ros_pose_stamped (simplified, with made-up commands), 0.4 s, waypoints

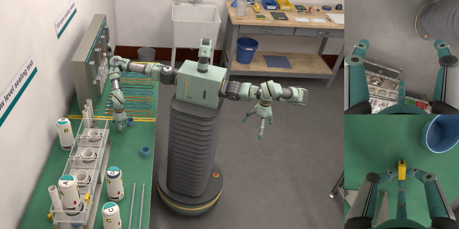R 262 -463 40, 0 0 -100, 8 100 0, 17, tips 0 -17 147, 15 9 147, -13 7 147. L 304 399 389, 0 0 -100, -26 -97 0, 142, tips 0 82 147, 71 -41 147, -71 -41 147. Base. Camera 1635 355 1447, -74 -24 -63, -35 94 5
right_pose: {position: {x: 0.2615, y: -0.4635, z: 0.0397}, orientation: {x: 0.042, y: 0.999, z: 0.000, w: 0.000}}
right_gripper: {position: 0.0171}
right_thumb: {thumb_x: 0.0000, thumb_y: -0.0169, thumb_z: 0.1472}
right_index: {index_x: 0.0154, index_y: 0.0094, index_z: 0.1473}
right_middle: {middle_x: -0.0127, middle_y: 0.0074, middle_z: 0.1471}
left_pose: {position: {x: 0.3037, y: 0.3994, z: 0.3895}, orientation: {x: -0.991, y: 0.131, z: -0.002, w: 0.000}}
left_gripper: {position: 0.1421}
left_thumb: {thumb_x: 0.0000, thumb_y: 0.0820, thumb_z: 0.1466}
left_index: {index_x: 0.0711, index_y: -0.0410, index_z: 0.1465}
left_middle: {middle_x: -0.0711, middle_y: -0.0410, middle_z: 0.1465}
base: {forward: 0.0000, left: 0.0000, turn_left: 0.000}

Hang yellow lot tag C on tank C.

right_pose: {position: {x: 0.2614, y: -0.4635, z: 0.0396}, orientation: {x: 0.042, y: 0.999, z: 0.000, w: 0.000}}
right_gripper: {position: 0.0000}
right_thumb: {thumb_x: 0.0000, thumb_y: -0.0089, thumb_z: 0.1442}
right_index: {index_x: 0.0065, index_y: 0.0034, index_z: 0.1433}
right_middle: {middle_x: -0.0064, middle_y: 0.0041, middle_z: 0.1441}
left_pose: {position: {x: 0.3036, y: 0.3993, z: 0.3896}, orientation: {x: -0.991, y: 0.131, z: -0.002, w: 0.000}}
base: {forward: 0.0000, left: -0.0001, turn_left: 0.000}
